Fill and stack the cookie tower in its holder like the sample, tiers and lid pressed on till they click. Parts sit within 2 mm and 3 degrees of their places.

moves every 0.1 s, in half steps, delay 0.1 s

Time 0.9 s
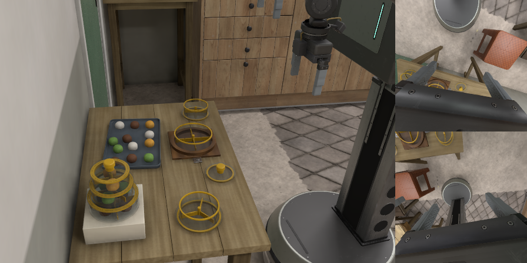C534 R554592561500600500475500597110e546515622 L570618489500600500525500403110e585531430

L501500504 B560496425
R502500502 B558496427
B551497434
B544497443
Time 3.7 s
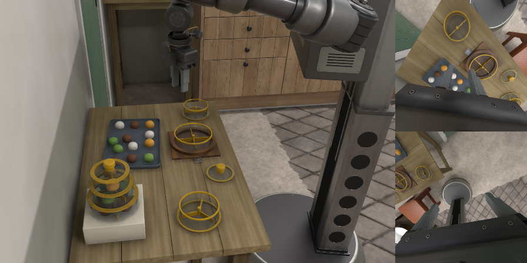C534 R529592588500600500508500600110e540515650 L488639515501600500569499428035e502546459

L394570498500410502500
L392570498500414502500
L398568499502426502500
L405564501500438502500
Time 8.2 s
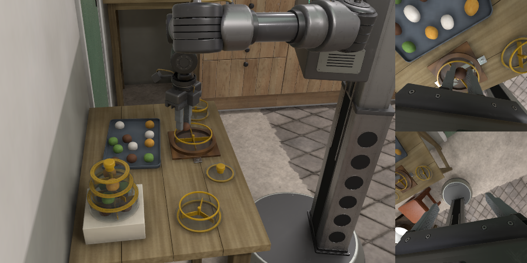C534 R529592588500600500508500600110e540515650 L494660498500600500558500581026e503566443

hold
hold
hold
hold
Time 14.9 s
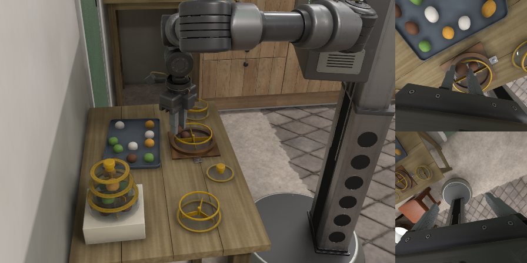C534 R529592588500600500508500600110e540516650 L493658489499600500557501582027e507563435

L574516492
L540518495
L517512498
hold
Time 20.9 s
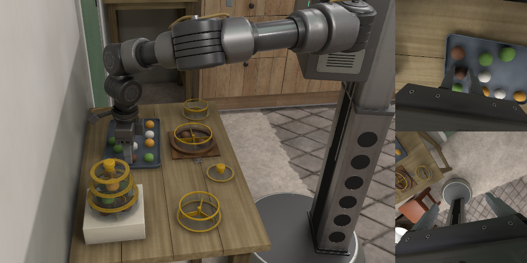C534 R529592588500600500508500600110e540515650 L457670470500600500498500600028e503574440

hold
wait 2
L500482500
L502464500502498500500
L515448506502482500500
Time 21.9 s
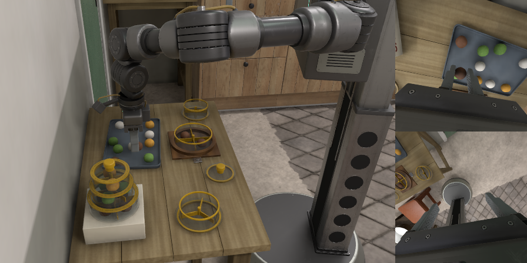C534 R529592588500600500508500600110e540515650 L463660472499600500478500598027e506568435

L617488545500434498500e512482482
L613500542500436498500e506488491
L602506538500438498500e500498500
L576514528500448498500
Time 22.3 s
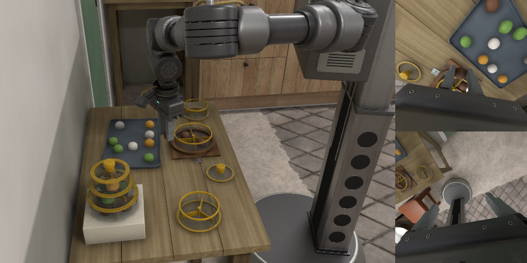C534 R529592588500600500508500600110e540515650 L488657482499600500435499576027e509564430

L545518517500460498500
L521516509500476498500
hold
hold
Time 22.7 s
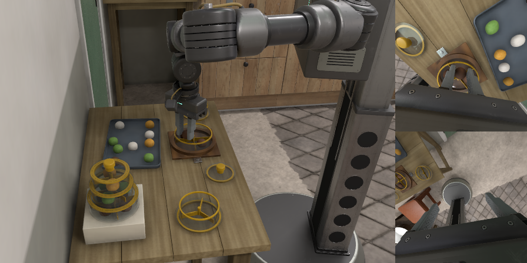C534 R529592588500600500508500600110e540515650 L496660485500600500419500559027e508566431

hold
hold
hold
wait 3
L500506500
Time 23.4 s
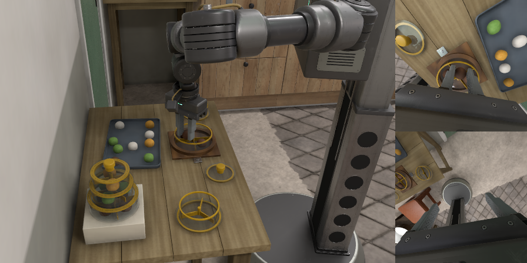C534 R529592588500600500508500600110e540515650 L496660485500600500419500558027e508566431

L498514500
L500526500
L500532500
L500530500
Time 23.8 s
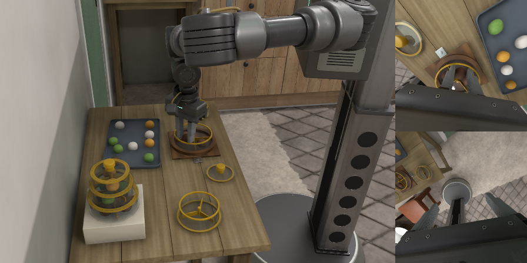C534 R529592588500600500508500600110e540515650 L496664485500600500419500558027e508568431

L500524500
L500514500
L500508500500500500503
hold
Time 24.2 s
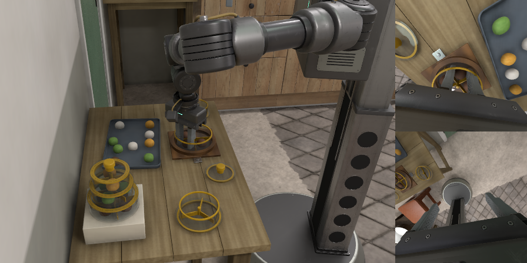C534 R529592588500600500508500600110e540515650 L496668485500600500419500558027e508572432

hold
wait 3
L500490500
L502480500
L500470500
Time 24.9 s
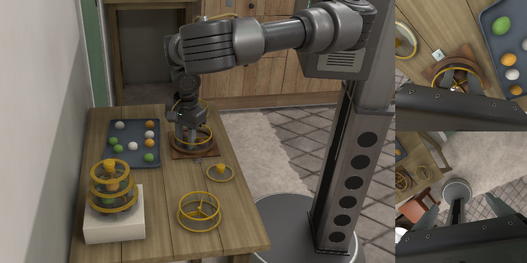C534 R529592588500600500508500600110e540515650 L496668485500600500419500558030e508572432

L502466500
L500454500
L498448500500500500504
L483454492500498500500
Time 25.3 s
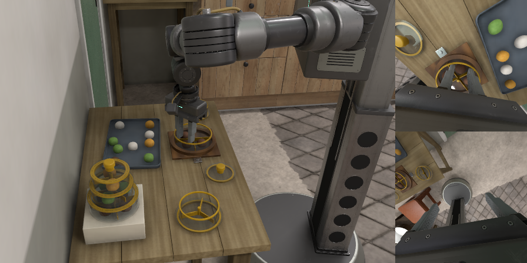C534 R529592588500600500508500600110e540515650 L496660485500600500419500558030e509566430

L462468485500494500500e507474495
L428490473500490500500e502488502
L402506463500488500500e496500509
L385516457500486500500e491508514
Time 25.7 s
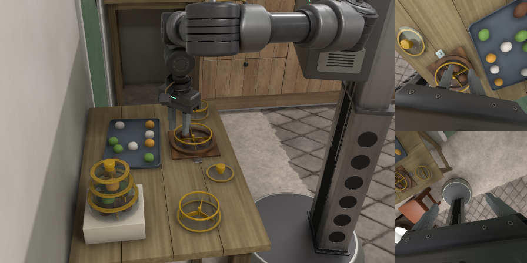C534 R529592588500600500508500600110e540515650 L489655482500600500417500555034e510562430

L381520454500486500500
L381518456500486502500
L383518457500486502500
L396522462500488502500
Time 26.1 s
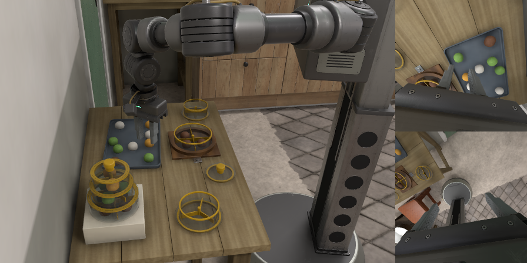C534 R529592588500600500508500600110e540515650 L467658474501600501412500548034e507565434

L413522468500490502500
L441520478
L470516489498496502500
hold
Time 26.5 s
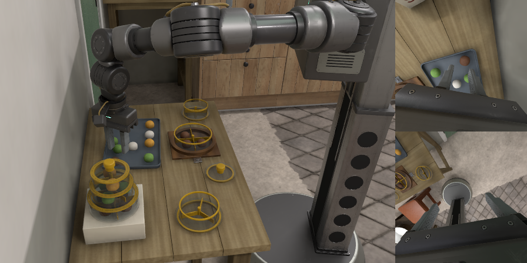C534 R528592588500600500508500600110e540515650 L450661468500600501409500541034e502569444

L498504500
hold
hold
hold
hold
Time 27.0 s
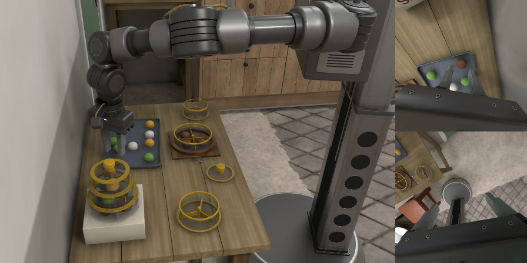C534 R529592588500600500508500600110e540516650 L448663467500600500409500541034e501570446

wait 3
L500512500
L500522500
L502532500
L500532500500500500497
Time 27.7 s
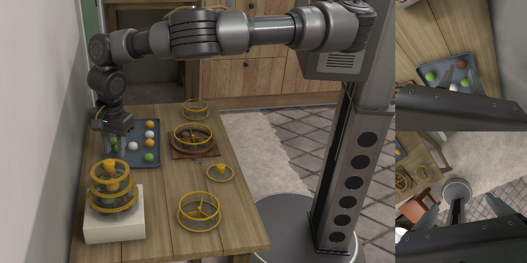C534 R529592588500600500508500600110e540516650 L448665467500600500409500541034e501573446

L502528500
L500518500
L500508500500500500497
hold
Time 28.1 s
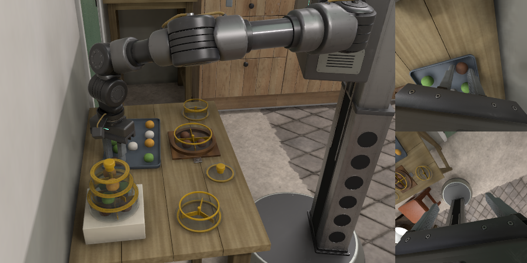C534 R529592588500600500508500600110e540516650 L448670467500600500409500541031e501575447

L500500500500500500497
hold
hold
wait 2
L502484500
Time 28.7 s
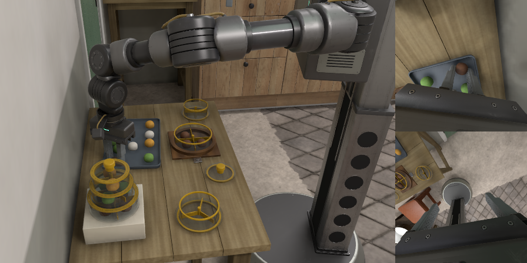C534 R529592588500600500508500600110e540516650 L448670467500600500409500541027e501576447

L507468504
L534456520500504500500e511458470
L565458538500508500500
L593468552500510500500
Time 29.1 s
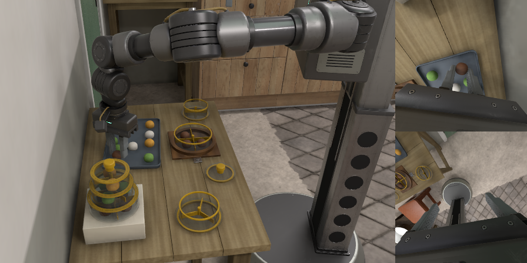C534 R528592588500600500508500600110e540515650 L452665469500600500409500542027e502572445

L605478559500510500500
L611484562500510500500
L612486565502510498500
L612488565502510498500
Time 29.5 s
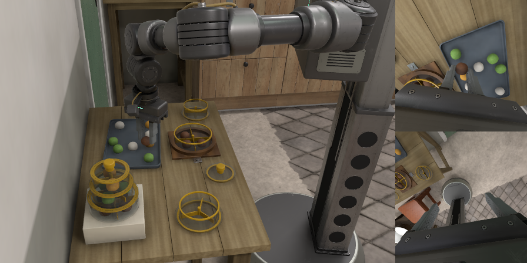C534 R529592588500600500508500600110e540515650 L472660480499600499412499548027e505567436

L611488562500510498500e496490507
L613490563500510498500e490486524
L609492562500510498500e485474540
L598504555500510498500e483482549
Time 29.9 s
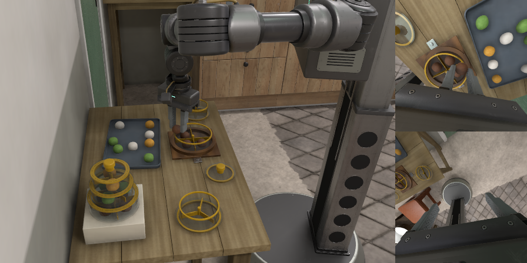C534 R529592588500600500508500600110e540515650 L493658492499600500416499554027e505565437

L578508545500508498500
L549516528500506498500
L522512513
L505510503
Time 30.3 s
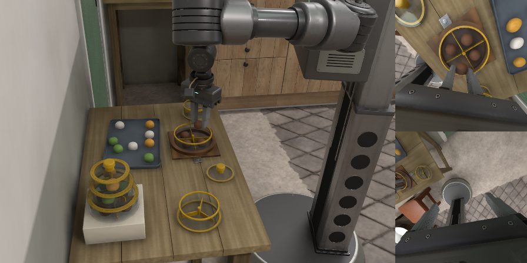C534 R529592588500600500508500600110e540515650 L506660500499600500418499558027e502564445

L502504500
hold
hold
hold
hold
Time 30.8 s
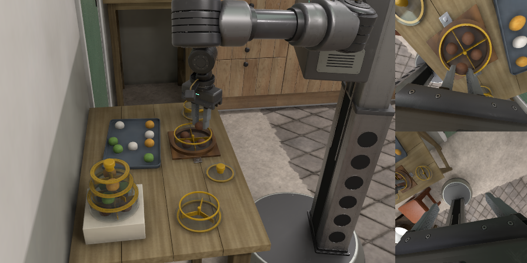C534 R529592588500600500508500600110e540515650 L507660500500600500419499558027e502565445

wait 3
L500506500
L498514498
L498526498498502500500
L498532498
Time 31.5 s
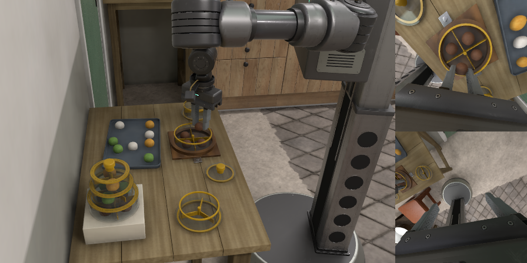C534 R529592588500600500508500600110e540515650 L506662500500600500419499558027e502566445

L500532500
L502526500
L500516500
L500508500502500500503
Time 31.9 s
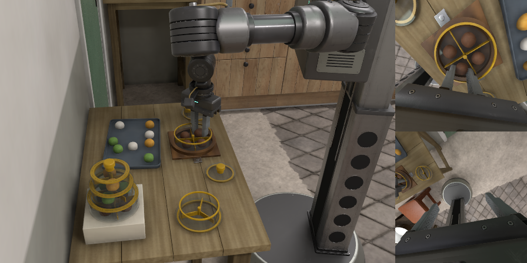C534 R529592588500600500508500600110e540515650 L506667500500600500419500559027e501570446

hold
hold
hold
hold
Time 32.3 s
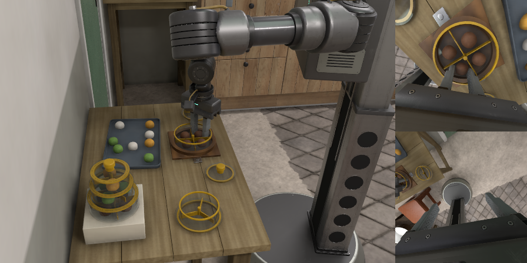C534 R529592588500600500508500600110e540515650 L506668500500600500419500559030e501571446

hold
L500490500
L500478500
L500470500
L502466500
L502456500
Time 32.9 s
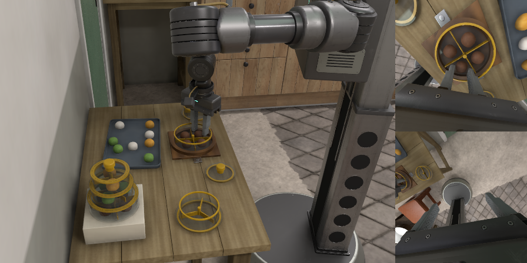C534 R529592588500600500508500600110e540515650 L506665500500600500419499559030e502569445

L501446496498500500540e506452493
L501452480498500500540e513456480
L501464459500500500540e523468454
L501484422500500498540e539490419
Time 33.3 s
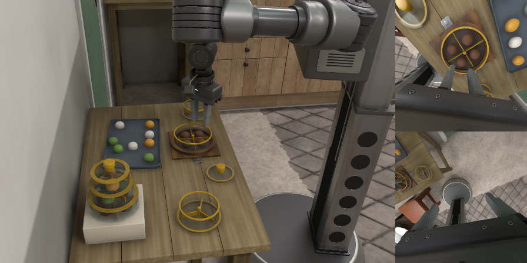C534 R529592588500600500508500600110e540515650 L506655497500600500419500559037e504560441

L500496393500502500540e555498394
L500506375500502500540e570506383
L501506371500502500535
L500506373500502500500
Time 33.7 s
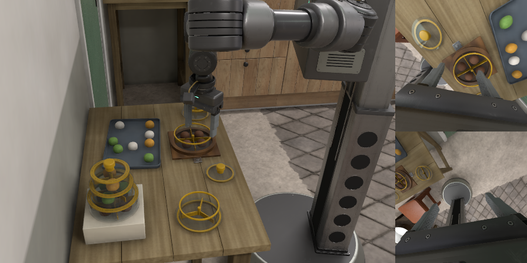C534 R529592588500600500508500600110e540516650 L506654480500600500420500559082e513560426

L502506375
L500508373498502500500
L500508373498504500500e594514419
L501508371e594514429
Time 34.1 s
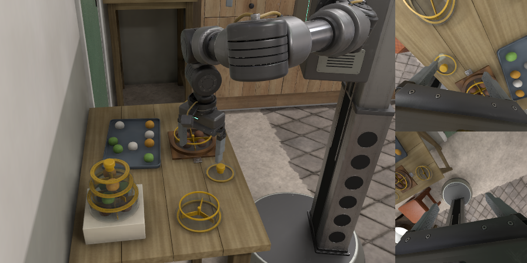C534 R529592588500600500508500600110e540516650 L506656456500600500420500560105e530564405

L500506375e590516441
L501506377500502500500e583518453
L499508387
L501512406
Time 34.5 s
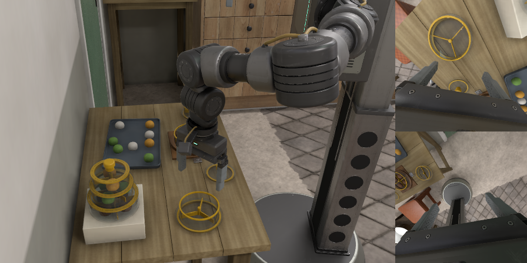C534 R529592588500600500508500600110e540515650 L506657432500600501421500562105e548567393

L501514434498502502500
L500512465
L499506487
hold
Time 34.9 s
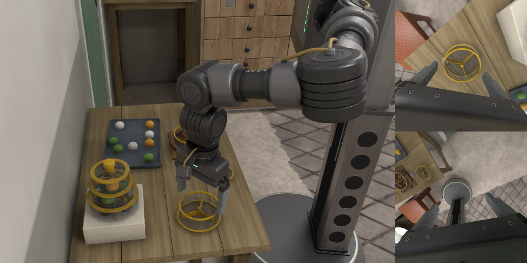C534 R529592588500600500508500600110e540515650 L507659417500600500422500563105e556570390

hold
hold
hold
hold
hold
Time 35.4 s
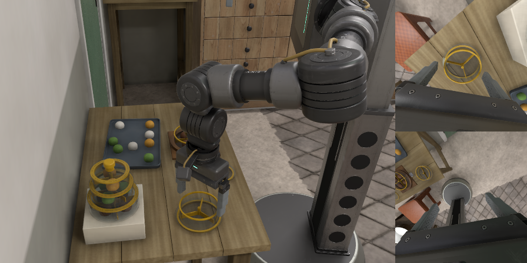C534 R529592588500600500508500600110e540515650 L506660417500600500422500563105e556570389

hold
L497514503
L497528505
L497542505
L500544502500500500497
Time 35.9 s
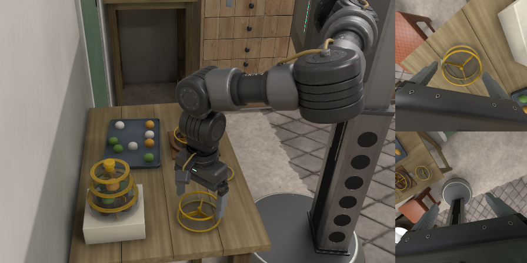C534 R529592588500600500508500600110e540515650 L506663418500600500422500563105e555570390

L500538500
L502526500
L500510500500500500497
hold
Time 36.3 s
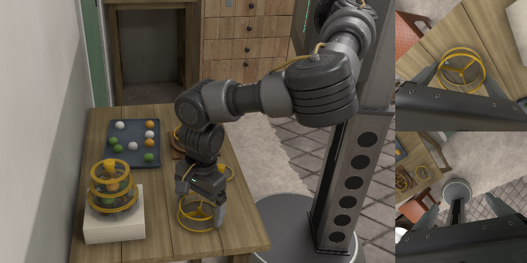C534 R529592588500600500508500600110e540515650 L506670418500600500422500563099e552573391

L500500500500500500497
hold
L500500500500500500497
hold
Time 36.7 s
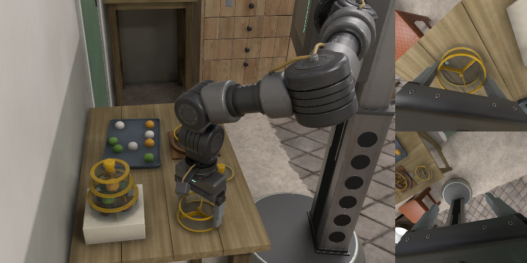C534 R529592588500600500508500600110e540515650 L506670418500600500422500563093e552573391

L500498500500500500497
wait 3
L501488504500498500500
L499474514500496500500
L496466544500494500500
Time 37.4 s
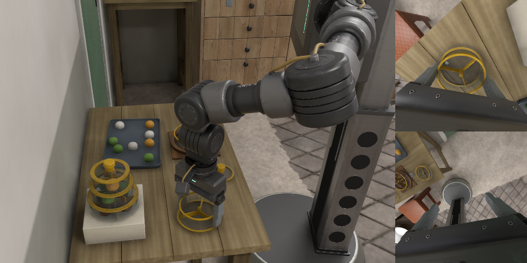C534 R529592588500600500508500600110e540515650 L506669418500600500422500563092e552572391

L494466579500492500500
L491470609500488500500
L490474623500486500500
L491476627500484500500e414480554
